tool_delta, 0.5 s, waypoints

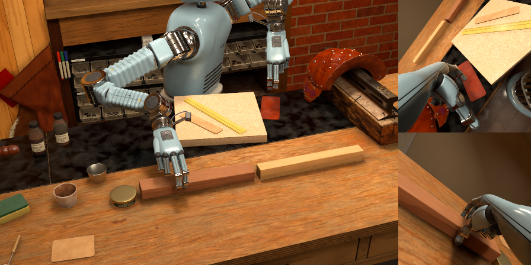R -89 968 1260, 5 98 -21, 23 -21 -95, 51, tips 16 56 128, 26 123 128, 7 123 127, -10 65 57, -22 62 51. L 242 893 1801, 3 85 52, 1 -52 85, 108, tips 17 -25 127, 25 -153 128, 7 -153 127, -9 -63 72, -21 -61 63. Camera 1927, -2 54 84, 100 3 0

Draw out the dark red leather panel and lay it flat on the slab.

R500500500500500500485t500506500i499496500m500496500r500500500l501500500 L495446486535495515500t500500500i500500500m500500500r500500500l501500500
